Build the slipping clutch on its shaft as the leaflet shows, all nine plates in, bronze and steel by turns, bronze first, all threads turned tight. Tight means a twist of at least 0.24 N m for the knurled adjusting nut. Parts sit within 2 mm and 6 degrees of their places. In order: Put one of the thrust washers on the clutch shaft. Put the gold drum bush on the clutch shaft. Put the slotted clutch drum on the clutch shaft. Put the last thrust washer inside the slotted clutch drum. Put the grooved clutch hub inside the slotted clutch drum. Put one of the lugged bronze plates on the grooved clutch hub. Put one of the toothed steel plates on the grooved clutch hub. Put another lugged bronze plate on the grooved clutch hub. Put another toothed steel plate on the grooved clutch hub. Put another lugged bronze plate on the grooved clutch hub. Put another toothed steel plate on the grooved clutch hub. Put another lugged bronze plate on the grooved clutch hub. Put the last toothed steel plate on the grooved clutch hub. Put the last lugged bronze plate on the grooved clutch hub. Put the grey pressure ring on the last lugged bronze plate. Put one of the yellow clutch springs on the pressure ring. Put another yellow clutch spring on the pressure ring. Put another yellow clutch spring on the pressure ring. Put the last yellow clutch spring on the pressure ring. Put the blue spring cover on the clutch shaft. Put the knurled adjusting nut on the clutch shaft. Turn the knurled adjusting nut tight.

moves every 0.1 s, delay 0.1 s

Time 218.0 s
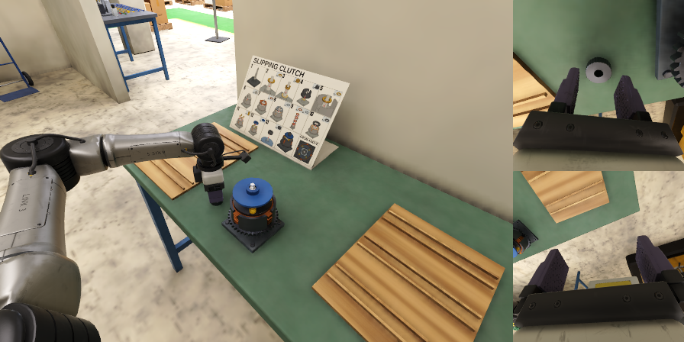C541 R577548277500600500552500415094e568519197 L466635378500600500526500403049e393579343

L500509500500488500500
L500509500500489500500
L500513500500493500500
L501516500
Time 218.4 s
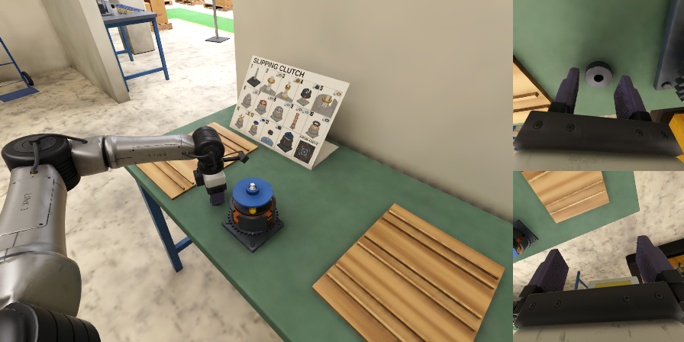C541 R577548277500600500552500415094e568519197 L466638378500600500539500408049e393579343

L501511500
hold
hold
L499500500500500499460
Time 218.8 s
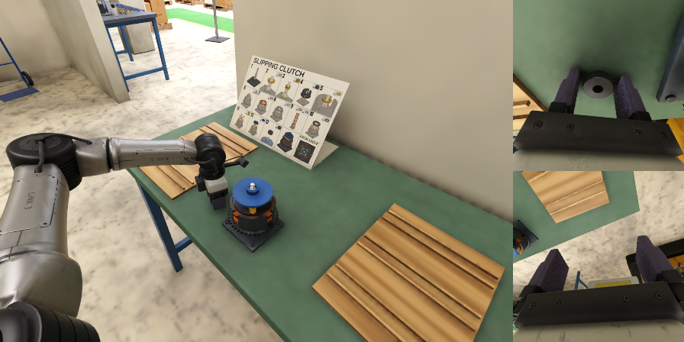C541 R577548277500600500552500415094e568519197 L466643378500600500542500409049e394579344

L500500500500500499460
L500500500500500500460
hold
hold
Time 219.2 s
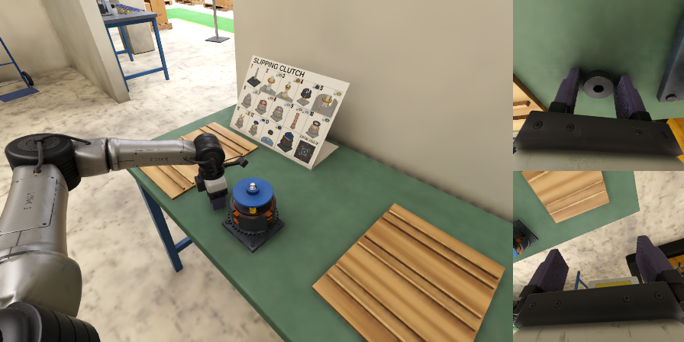C541 R577548277500600500552500415094e568519197 L466643378500600500542500409045e394579343

L500500500500500500460
hold
hold
L500498500
L500491500500499500500
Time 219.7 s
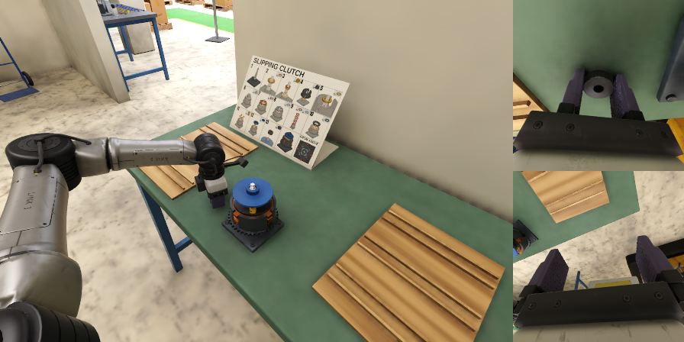C541 R577548277500600500552500415094e568519197 L466643378500600500542500409037e394579343

L500482500500497500500
L501471499500491500500
L502462498500486500500
L505455497500483500500
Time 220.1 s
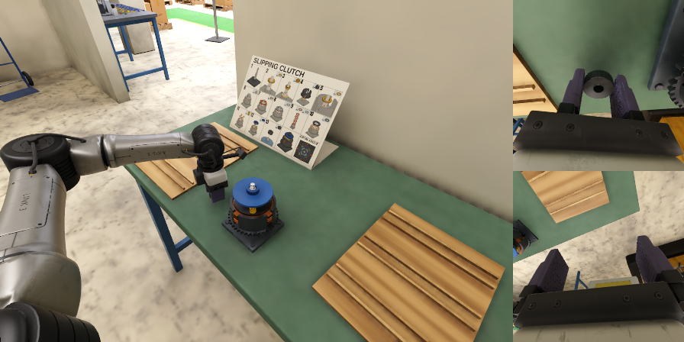C541 R577548277500600500552500415094e568519197 L466634378500600500549500413037e393579343

L508451495500482500500
L512451491500483500500
L517453487500483500500
L522457482499483501500
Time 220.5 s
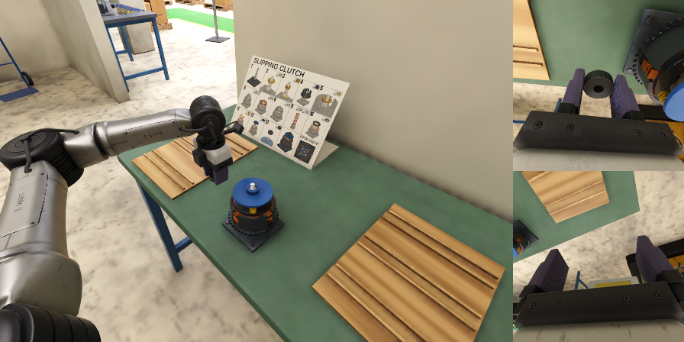C541 R577548277500600500552500415094e568519197 L471612374501600500572500430037e395576344

L527462479499482501500
L532469475500483500500
L535477473500483500500e527484510
L534488473500482500500e526483509
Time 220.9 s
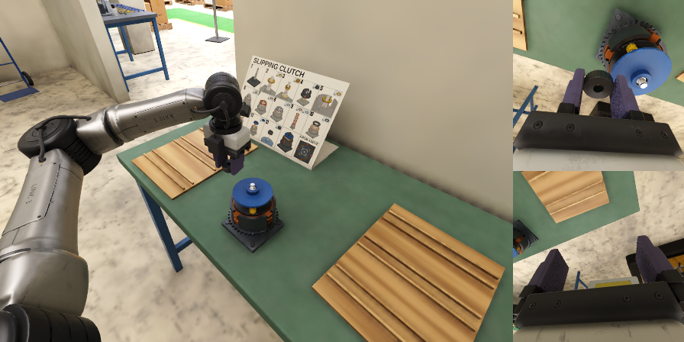C541 R577548277500600500552500415094e568519197 L483598364500600500587500450037e406571349

L531497475500482500500
L523507481500483500500
L515512489499486500500
L506510495499491499500
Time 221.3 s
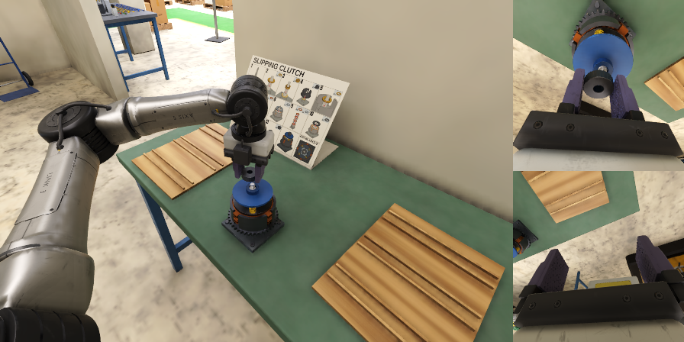C541 R577548277500600500552500415094e568519197 L493599357499600500596501470037e413567351

hold
hold
hold
L501503501
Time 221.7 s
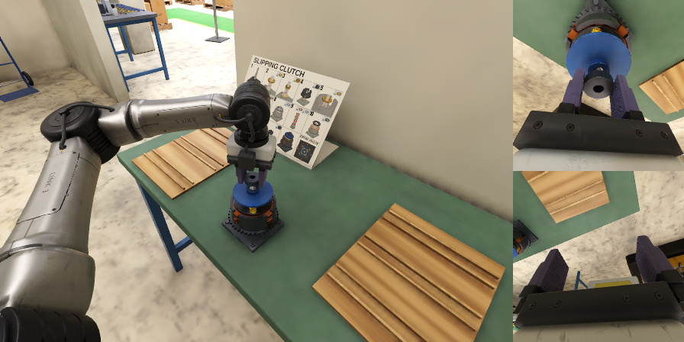C541 R577548277500600500552500415094e568519197 L494601356500600500597500476037e413567352

L500507501
L500509501
L500507500
L500504500
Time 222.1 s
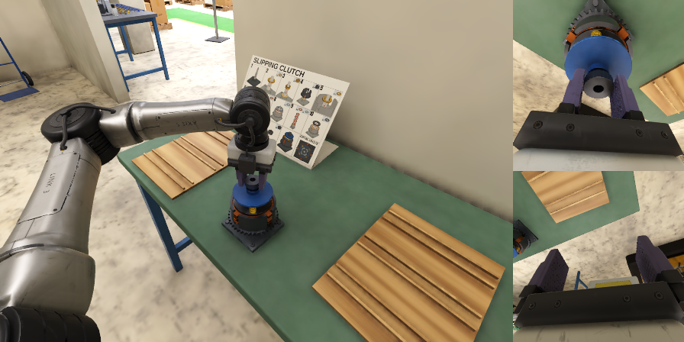C541 R577548277500600500552500415094e568519197 L494603356500600500597500475037e413568352

hold
hold
L501500501500522500500
L501500501500545500500
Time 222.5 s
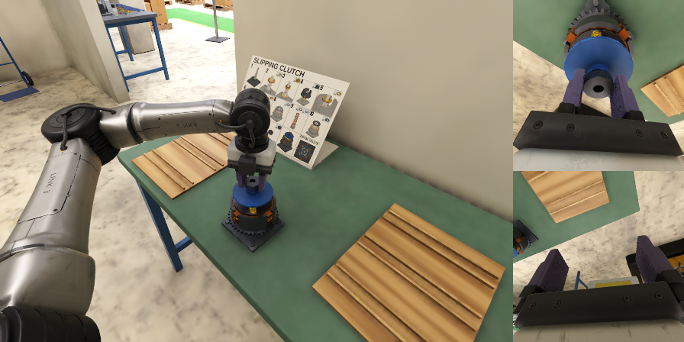C541 R577548277500600500552500415094e568519197 L494604356500600500596500473037e413568352

L501500501501555500500
L501500500501556500500
L501500500500556500500e501499500
L501500500500557500500
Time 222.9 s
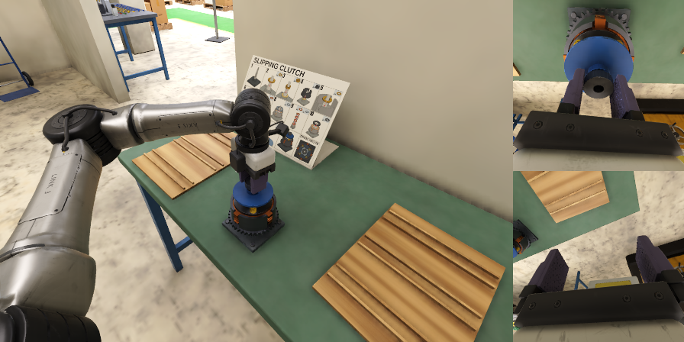C541 R581548277500600500552500415094e572519198 L498604357500600500550500413037e418568353

L501500500500556500500
L501500500500556500500
L501500500500556499500e499497499
L501501500500556499500
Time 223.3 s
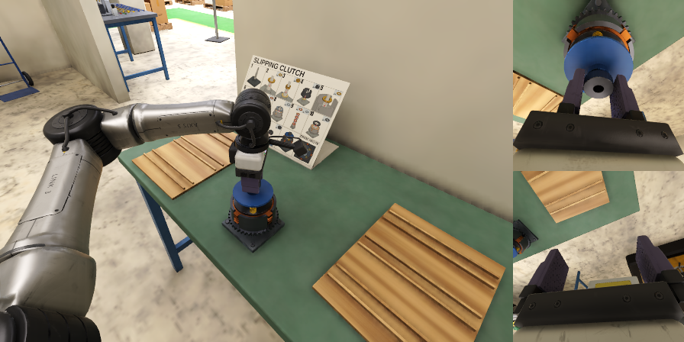C541 R581548277500600500552500415094e572519198 L498604357500600500472500404037e418568353

L501501499500556500500
L500501499500556500500
L500501499500556500500
L500501499500556500500
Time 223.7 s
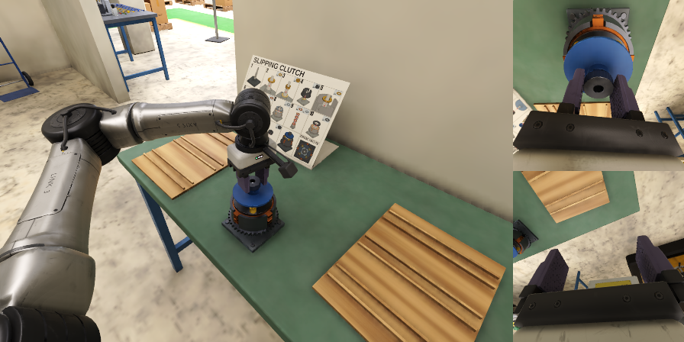C541 R577548277500600500552500415094e568519197 L494604356500600500412500453037e413568351

L500500499500556500500
L500500499500556500500e500499500
L500500499500556500500
L500500499500556500500
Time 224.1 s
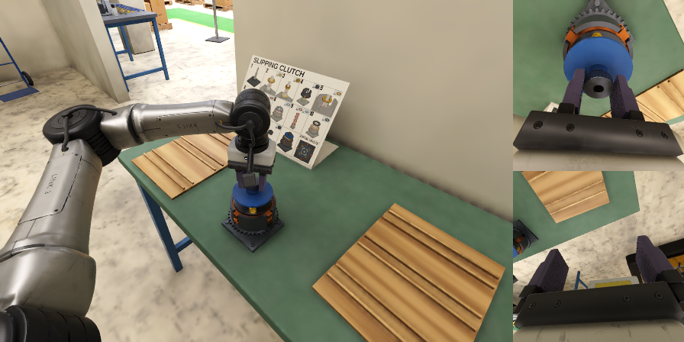C541 R577548277500600500552500415094e568519197 L494604356500600500405500531037e413569352

L500500500500556500500
L500500500500553500500
L500500500500534500500
L500500500500513500500
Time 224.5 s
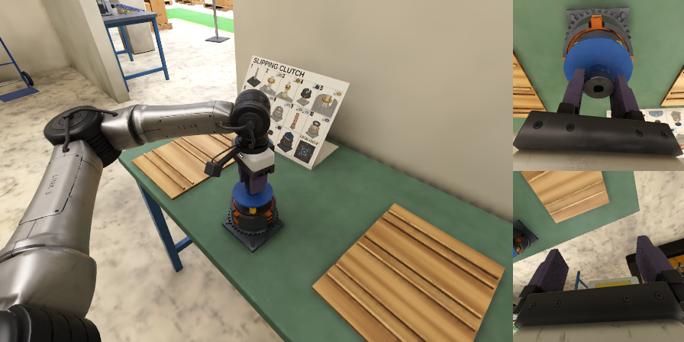C541 R577548277500600500552500415094e568519197 L494604356500600500452500588037e413569352

hold
hold
L500501500500500500510
L500501500500500500508
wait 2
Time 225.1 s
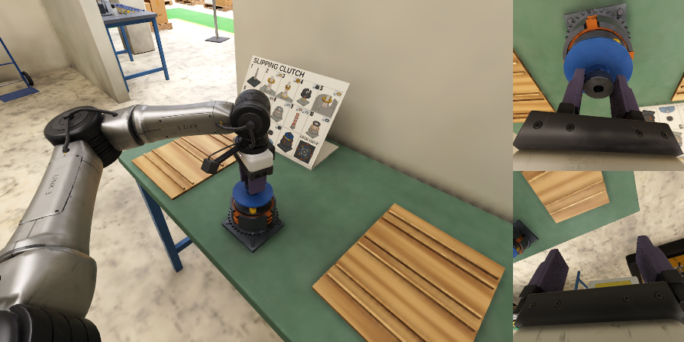C541 R577548277500600500552500415094e568519197 L494605356500600500456500590043e413570352

hold
hold
L500500500500488500500e499495499
L500500500500468500500
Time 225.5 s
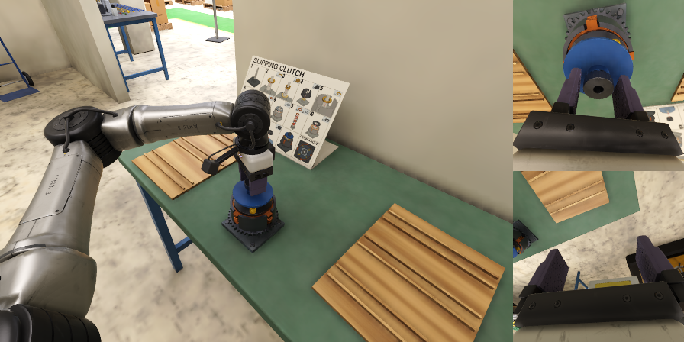C541 R577548277500600500552500415094e568519197 L494605356500600500455500589045e413570352

L500499500500452500500
L500500499500446500500
L500499499500445500500
L500500500500446500500
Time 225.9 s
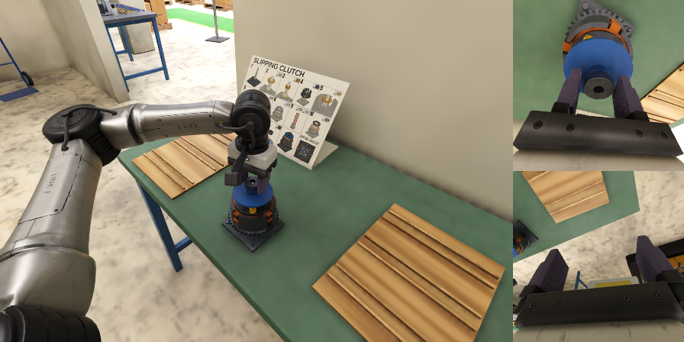C541 R577548277500600500552500415094e568519197 L494604356500600500409500542045e413568352

L500500500500446500500
L500500500500446500500
L500500500500445499500e499497499
L500500501500445500500
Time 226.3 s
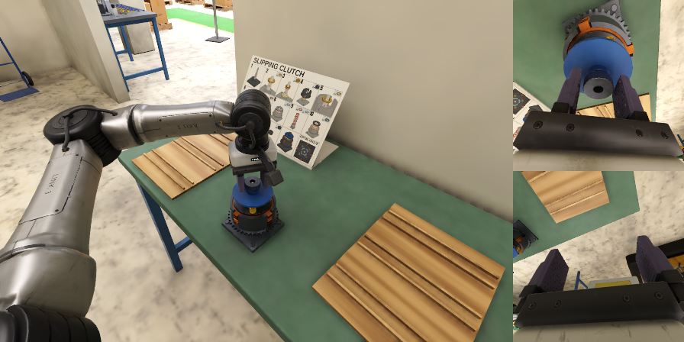C541 R577548277500600500552500415094e568519197 L494605356500600500410500456045e413569352

L500499500500445500500
L500500500500445500500
L500501500500446500500
L500500500500446500500
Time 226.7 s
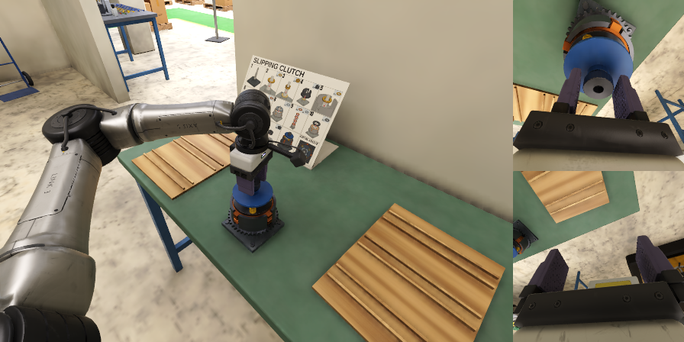C541 R577548277500600500552500415094e568519197 L494604356500600500467500405045e413569352

L500500500500445500500
L500500500500445500500e501498500
L500500500500445500500
L500500500500446500500
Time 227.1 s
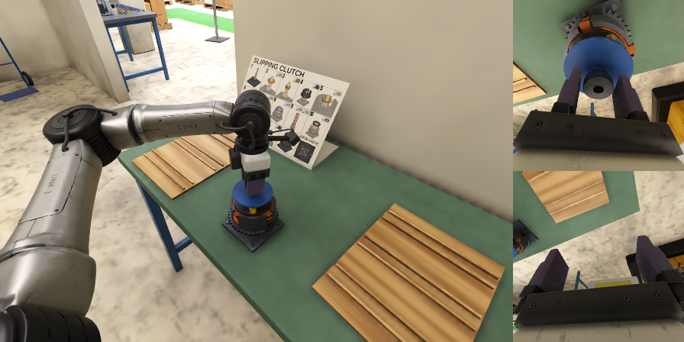C541 R577548277500600500552500415094e568519197 L494605356500600500535500406045e413569352

L500501500500446500500
L500499500500446500500
L500500500500445500500e500496499
L500500500500445500500
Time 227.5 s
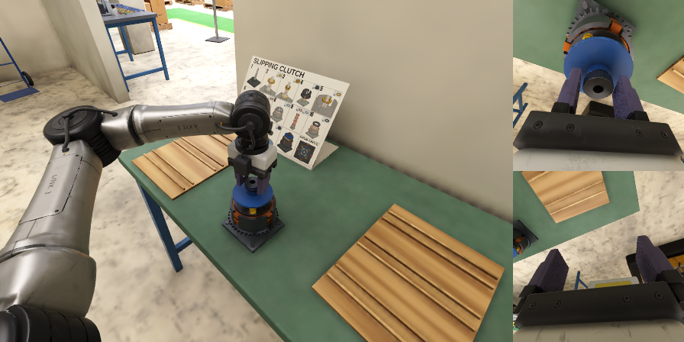C541 R577549277500600500552500415094e568519197 L494605356500600500594500467045e413569352

L500499500500445500500
L500500500500446500500
L500501500500457500500
L500500500500478500500
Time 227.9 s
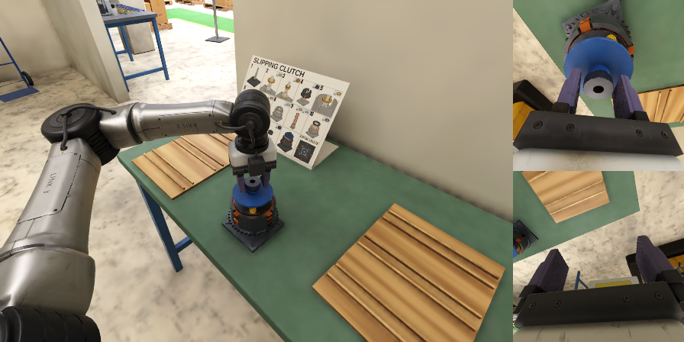C541 R577548277500600500552500415094e568519197 L494604356500600500594500533045e413568351

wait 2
L500500500500501500460
L500500500500500500460
L500500500500500500460
hold
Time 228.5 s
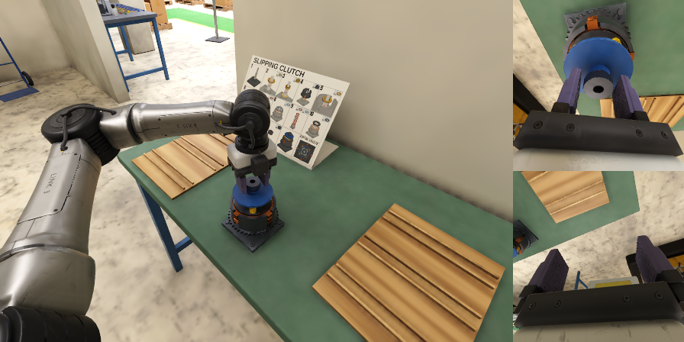C541 R577548277500600500552500415094e568519197 L494604356500600500590500544045e413568352

hold
L500500500500500500462
hold
hold
L500500500500513500500
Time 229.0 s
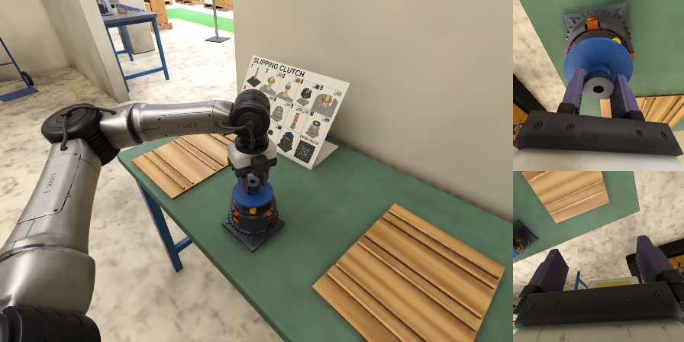C541 R577548277500600500552500415094e568519197 L494604356500600500590500544037e413568352

L500500500500535500500
L500500500500551500500
L500500500500557500500e501499500
L500500500500558500500
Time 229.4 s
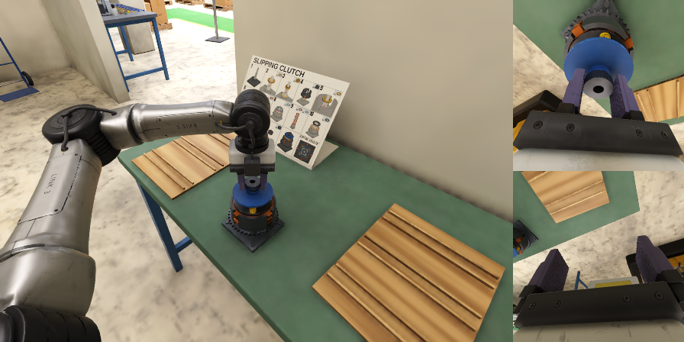C541 R577548277500600500552500415094e568519197 L494604356500600500598500483037e413568352

L500500500500558500500
L500500500500558500500
L500500500500558500500e501499500
L500500500500558500500
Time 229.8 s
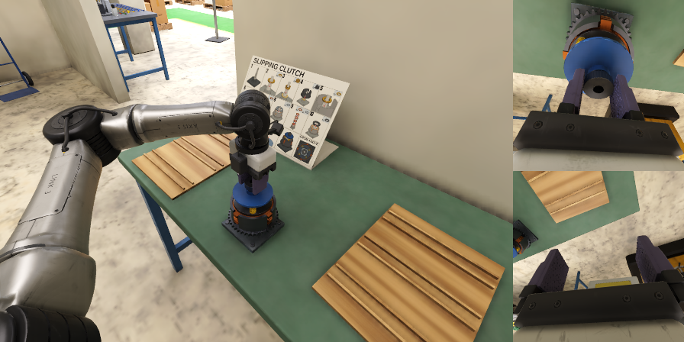C541 R577548277500600500552500415094e568519197 L494605356500600500553500415037e413569352

L500500500500559500500
L500500500500558500500
L500500500500558500500
L500500500500558500500e498497499
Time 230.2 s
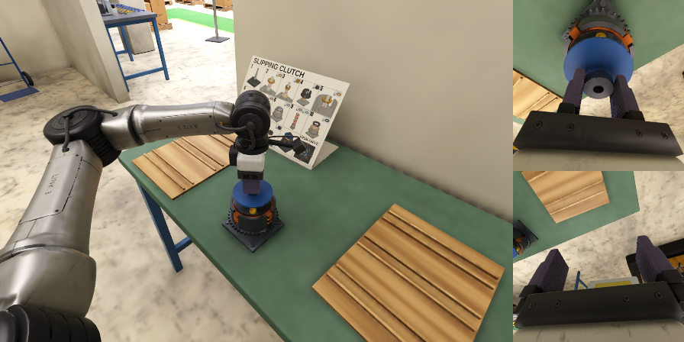C541 R577548277500600500552500415094e568519197 L494605356500600500472500404037e413569352

L500500500500558500500
L500500500500558500500
L500500500500558500500
L500500500500558500500
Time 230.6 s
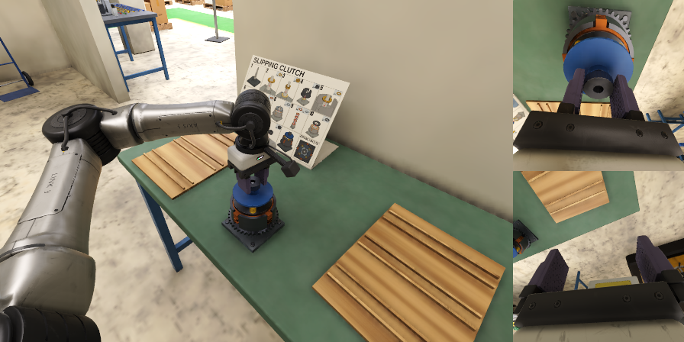C541 R577548277500600500552500415094e568519197 L494605356500600500410500456037e413568352

L500500500500558500500
L500500500500559500500
L500500500500558500500e500499500
L500500500500546500500
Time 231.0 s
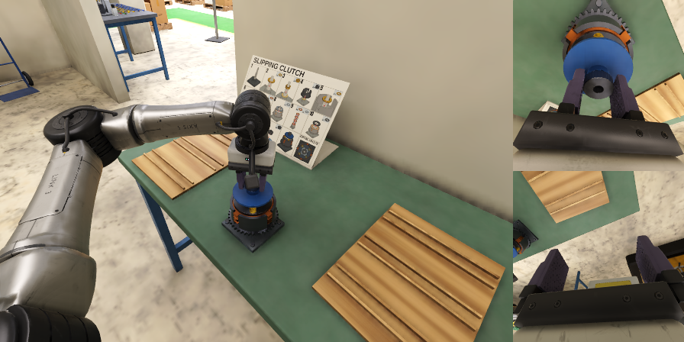C541 R577548277500600500552500415094e568519197 L494605356500600500404500527037e413569352

L500500500500524500500
hold
hold
L500500500500500500510
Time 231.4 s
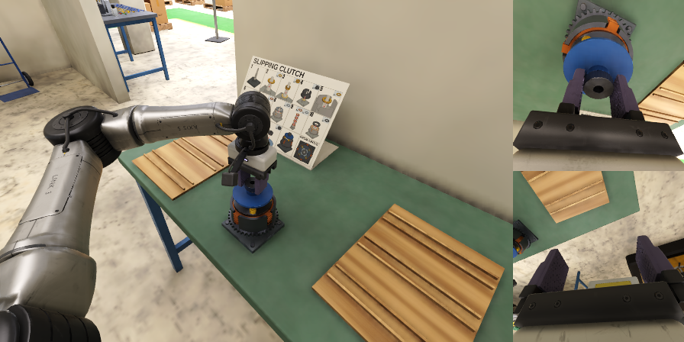C541 R577549277500600500552500415094e568519197 L494605356500600500417500555037e413569352

L500500500500500500508
hold
hold
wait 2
L500500500500496500500
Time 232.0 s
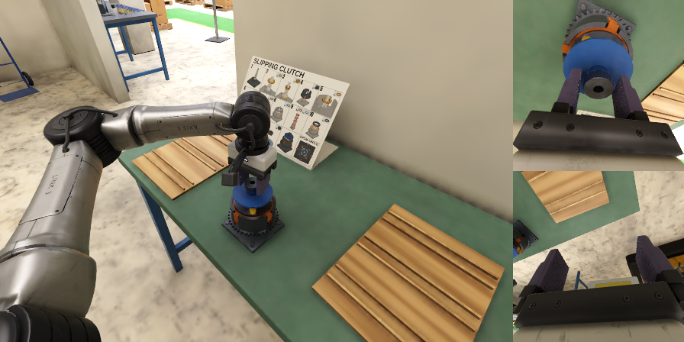C541 R577548277500600500552500415094e568519197 L494605356500600500417500555045e413569352

L500500500500478500500
L500500500500459500500
L500500500500448500500
L500500500500446500500e499497499
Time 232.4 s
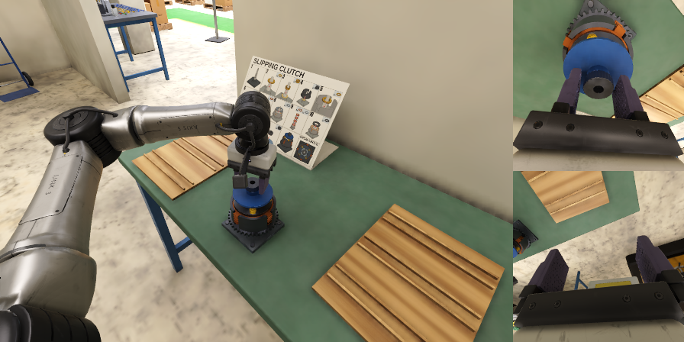C541 R577548277500600500552500415094e568519197 L494605356500600500404500529045e413570352

L500500500500445500500
L500499500500445499500
L500501500500446500500
L500501500500445500500
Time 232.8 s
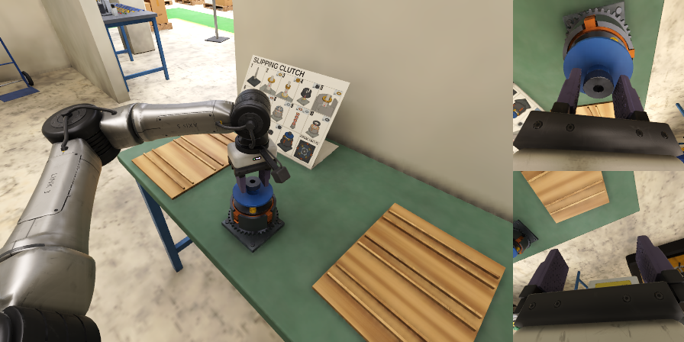C541 R577548277500600500552500415094e568519197 L494604356500600500412500453045e413568352

L501500500500445500500
L500500500500446500500e500498500
L500500500500446500500
L500500500500445500500
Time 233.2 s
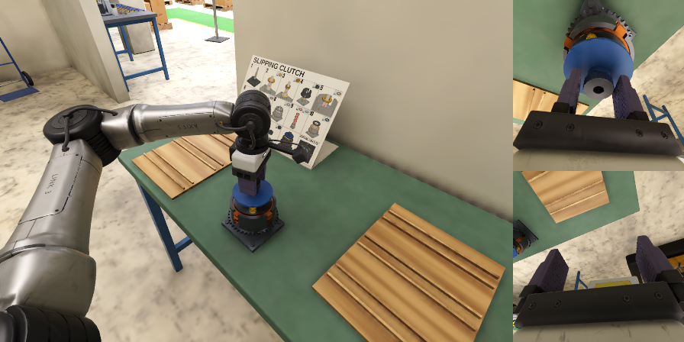C541 R577548277500600500552500415094e568518197 L494605356500600500481500402045e413568352

L500500500500445500500
L500499500500446500500
L500500500500445500500e499497499
L500500500500445500500
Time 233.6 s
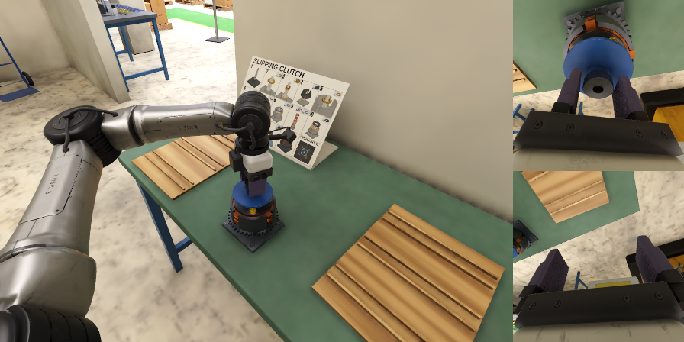C541 R577549277500600500552500415094e568519197 L494605356500600500547500412045e413569352

L500499500500446500500
L500500500500446500500
L500500500500445500500
L500501500500445500500
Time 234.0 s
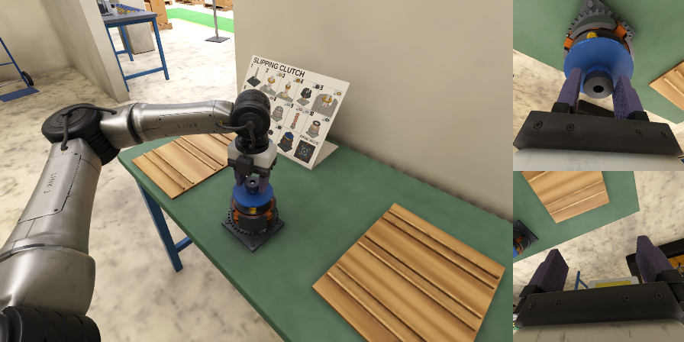C541 R577548277500600500552500415094e568519197 L494605356500600500598500481045e413568352

L500500500500445500500
L500500500500446500500e501498500
L500500500500446500500
L500500500500449500500
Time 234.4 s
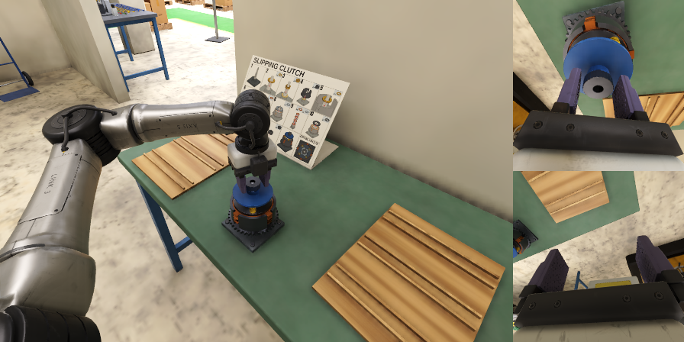C541 R577548277500600500552500415094e568519197 L494605356500600500588500548045e413568352

L500500500500468500500
L500500500500487500500
hold
L500500500500500500460
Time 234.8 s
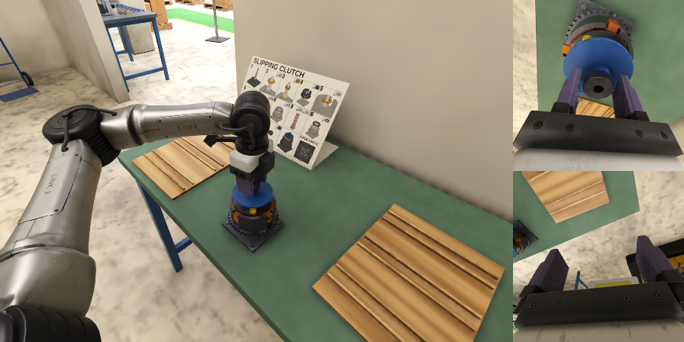C541 R577548277500600500552500415094e568519197 L494605356500600500555500584045e413569352

L500500500500501500460
L500500500500501500460
hold
L500500500500500500460
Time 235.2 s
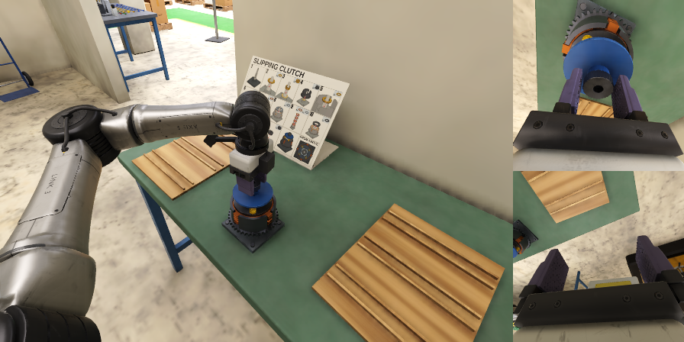C541 R577548277500600500552500415094e568519197 L494605356500600500556500583038e413569352

L500500500500500500490
L500500500500504500490
L500500500500523500490
L500500500500544500500e500496499
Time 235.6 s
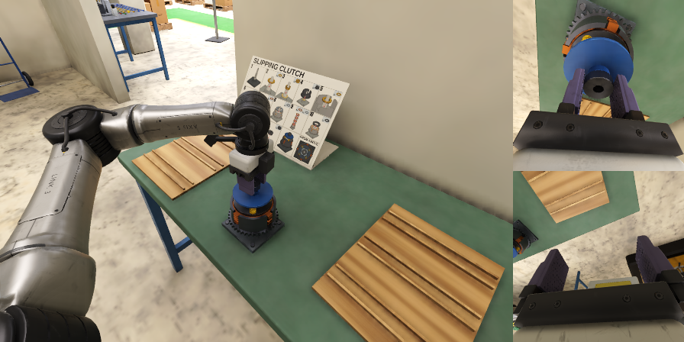C541 R577548277500600500552500415094e568519197 L494605356500600500566500575037e413569352

L500500500500555500500
L500500500500558500500
L500500500500558500500
L500500500500558500500
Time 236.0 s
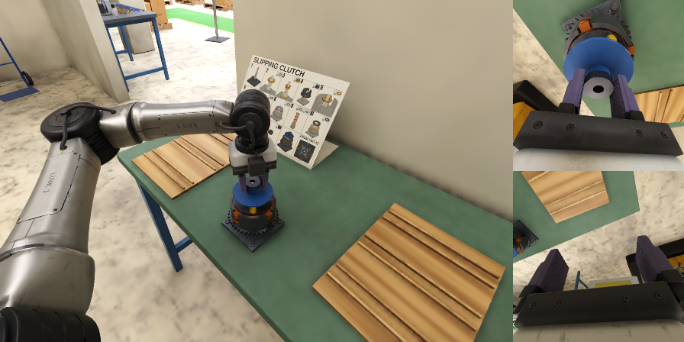C541 R577548277500600500552500415094e568519197 L494605356500600500599500515037e413568351

L500500500500558500500
L500500500500558500500
L500500500500559500500
L500500500500558500500e501499500
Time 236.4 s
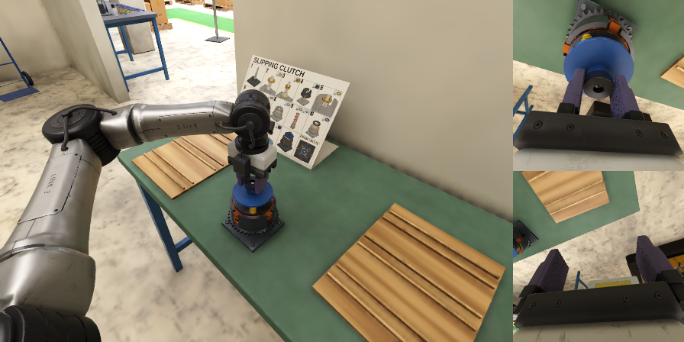C541 R577548277500600500552500415094e568519197 L494605356500600500570500429037e413569352

L500500500500558500500
L500500500500558500500
L500500500500559500500
L500500500500558500500e501499500
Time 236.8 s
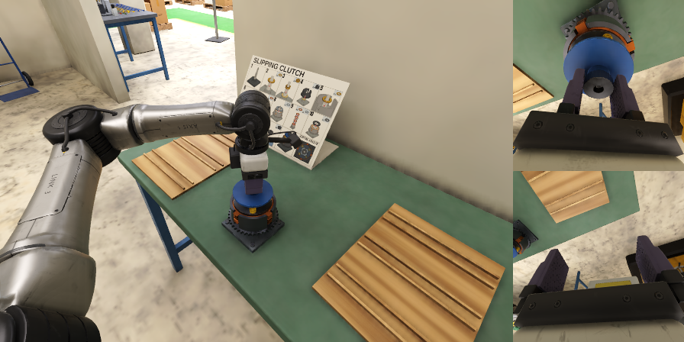C541 R577548277500600500552500415094e568519197 L494605356500600500505500400037e413569352

L500500500500559500500
L500500500500558500500
L500500500500558500500
L500500500500558500500e499497499
